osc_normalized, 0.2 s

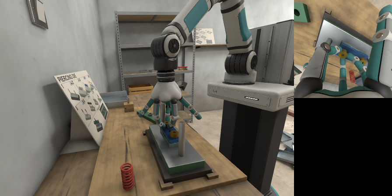R 562 85 902, -1 0 -100, 62 78 -1, 21, tips 0 -18 144, 109 -36 132, 11 15 145, -12 15 146, -107 -35 134. Base. Camera 795 458 1112, -38 -89 -26, -91 41 -6

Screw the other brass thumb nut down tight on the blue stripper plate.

[-0.003, -0.003, -0.002, -0.002, 0.001, -0.500, 0.93, 0.000, -0.014, 0.010, -0.020, 0.007, 0.016, 0.006, 0.009, 0.007, -0.003, 0.009, 0.003, 0.026, 0.013, 0.021, 0.000, 0.000, 0.000]
